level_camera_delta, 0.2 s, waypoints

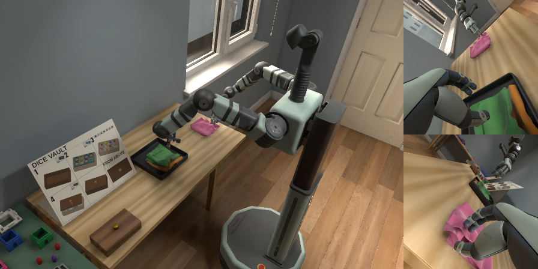R 172 1162 1607, -19 96 -23, -55 -29 -78, 27, tips 13 20 104, 20 59 105, 5 59 105, -8 34 55. L -74 1051 1255, 2 100 8, -26 9 -96, 40, tips 13 -13 104, 20 -66 105, 5 -66 105, -9 -33 55. Base. Camera 1194, 5 62 79, 100 -8 0

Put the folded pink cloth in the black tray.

R504499505502500497501t500500500i500500500m500500500r500500499 L500500500500500500501t500500500i500500500m500501500r500500500
